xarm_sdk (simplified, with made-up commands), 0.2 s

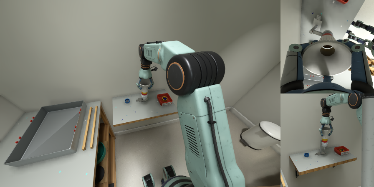R 557 -5 221, -1 1 -100, -97 24 1, 51, tips 0 -33 146, 30 17 146, -29 16 146. Camera 54 185 658, 69 -22 -69, -30 -95 0
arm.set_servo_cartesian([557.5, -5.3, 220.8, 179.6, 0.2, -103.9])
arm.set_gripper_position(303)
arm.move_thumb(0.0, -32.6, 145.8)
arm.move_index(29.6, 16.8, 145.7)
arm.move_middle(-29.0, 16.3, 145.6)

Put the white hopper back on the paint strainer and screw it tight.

arm.set_servo_cartesian([557.5, -5.3, 215.4, 179.6, 0.2, -103.9])
arm.set_gripper_position(215)
arm.move_thumb(0.0, -6.3, 134.7)
arm.move_index(-3.0, -1.2, 128.4)
arm.move_middle(2.7, -1.5, 128.3)
